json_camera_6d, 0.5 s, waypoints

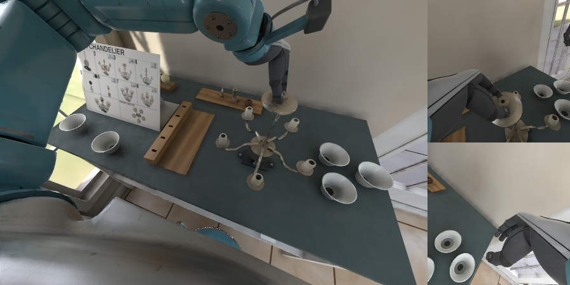R 526 -51 277, 0 57 82, 35 -77 53, 38, tips 15 20 124, 21 73 125, 4 73 125. L 154 -113 325, 42 66 62, -43 75 -50, 12, tips 15 -27 124, 15 -63 126, 6 -45 62. Base. Head 20 56. Camera 507, 0 -56 -83
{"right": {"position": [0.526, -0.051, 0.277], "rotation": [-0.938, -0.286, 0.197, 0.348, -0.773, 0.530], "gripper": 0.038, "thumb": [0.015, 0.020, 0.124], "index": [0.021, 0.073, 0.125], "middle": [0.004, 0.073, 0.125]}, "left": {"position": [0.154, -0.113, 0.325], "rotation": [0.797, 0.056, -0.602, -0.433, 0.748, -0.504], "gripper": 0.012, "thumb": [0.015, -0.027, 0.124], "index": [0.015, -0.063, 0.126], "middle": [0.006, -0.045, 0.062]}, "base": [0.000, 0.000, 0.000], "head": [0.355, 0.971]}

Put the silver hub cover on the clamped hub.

{"right": {"position": [0.526, -0.051, 0.277], "rotation": [-0.938, -0.286, 0.196, 0.347, -0.773, 0.531], "gripper": 0.039, "thumb": [0.016, 0.020, 0.124], "index": [0.021, 0.072, 0.125], "middle": [0.004, 0.073, 0.125]}, "left": {"position": [0.162, -0.092, 0.329], "rotation": [0.783, 0.077, -0.617, -0.463, 0.734, -0.496], "gripper": 0.000, "thumb": [0.016, -0.042, 0.120], "index": [0.018, -0.047, 0.121], "middle": [0.006, -0.045, 0.063]}, "base": [0.000, 0.000, 0.000], "head": [0.355, 0.971]}
